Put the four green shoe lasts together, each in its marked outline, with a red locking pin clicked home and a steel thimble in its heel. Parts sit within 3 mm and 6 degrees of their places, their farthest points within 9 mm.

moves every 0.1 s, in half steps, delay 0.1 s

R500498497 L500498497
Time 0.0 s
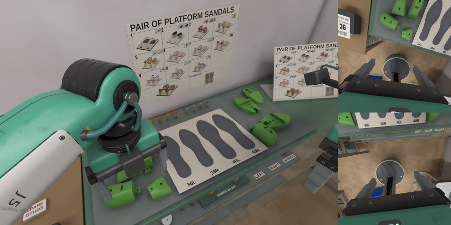C539 R566574296500600500586500551110e652535329 L475580297500600500585500552110e434538215

B503499499
B509497498
R501500501 B519495496
L501502504 B528493494
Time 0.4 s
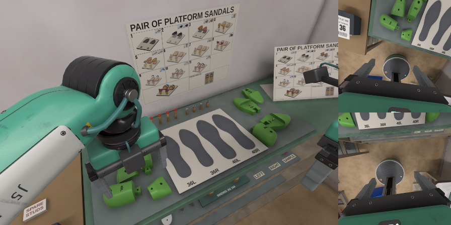C539 R566574298500600500586500551110e651535330 L475579299500600500586500552110e433538217

B536490492
B543488491
B548486490
B551485488
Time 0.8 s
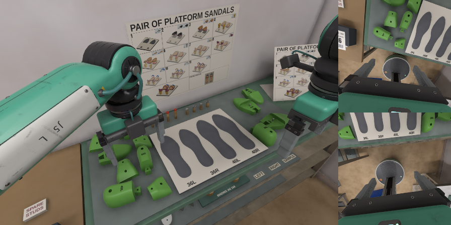C539 R564574316500600500587500549110e650536344 L473580320500600500587500550110e430538236

B554485488
B554485488
B553485488
B551485489
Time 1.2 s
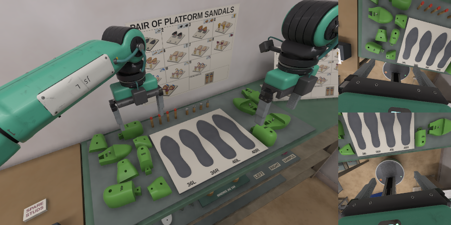C539 R562574341500600500589500545110e650536365 L471580347500600500589500546110e425538265

B545487490
B539489491
B533491493
B524493495
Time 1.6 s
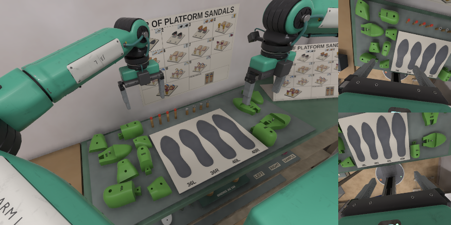C539 R562574361500600500590500543110e650535383 L471580370500600500590500544110e422537290

B515496496
hold
hold
hold
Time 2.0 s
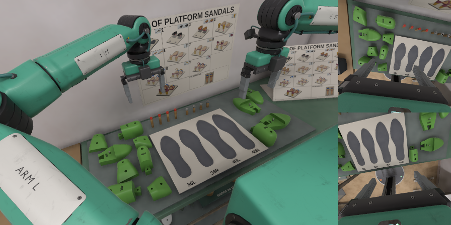C539 R562574366500600499591500542110e650535389 L471580376500600500590500543110e421537299

hold
hold
hold
hold
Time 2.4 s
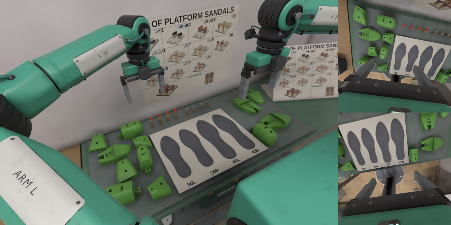C539 R562574366500600500591500542110e650535389 L471580376500600500590500543110e421538299

hold
R508498509 L487498493500490500500
R518502525500500500475 L470504492500478500468
R533512549 L445522486500458500500
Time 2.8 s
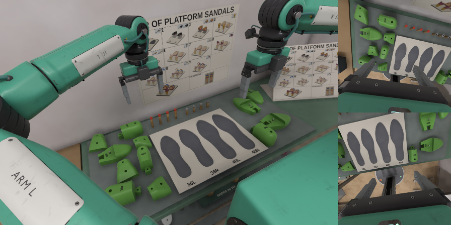C539 R563574368500600500591500542110e651536389 L469580375500600500588500548108e421538298

R546526572 L421544478500440500500
R557548586e564554483 L400564473500424500500
R563568592e567556478 L386580470501412501500
R564580596e563558476 L379586469501408501500
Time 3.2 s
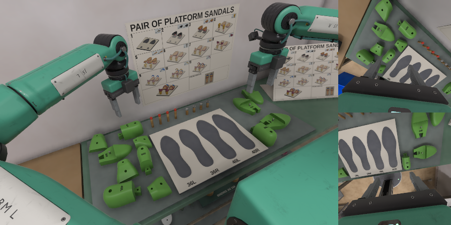C539 R573583384500600499591501542085e662545386 L451591371500600500555500584078e414543289

R565584598 L379586469500410500500
R565586598 L383586470500412500500e476536448
R565586598501498499500 L392588470500416503500e481536457
R564586596 L413586475500432503500e487534469
